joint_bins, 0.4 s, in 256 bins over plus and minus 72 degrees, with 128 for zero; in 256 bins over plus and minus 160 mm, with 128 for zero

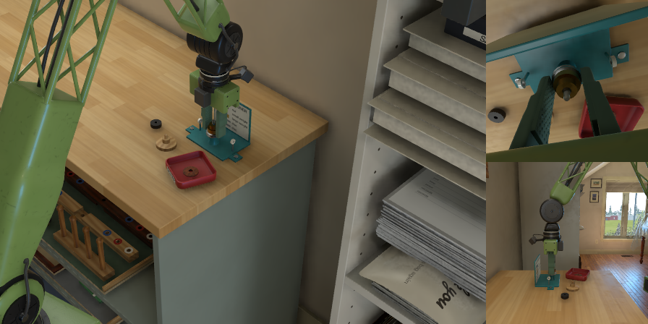R joints 5 27 122 0 31 9, 685 -54 35, 0 0 -100, -24 -97 0, 33. Torso joints 470. Camera -538 -833 1130, 67 39 -63, 52 -86 3

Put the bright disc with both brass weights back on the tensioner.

128 128 128 128 128 128 105 128
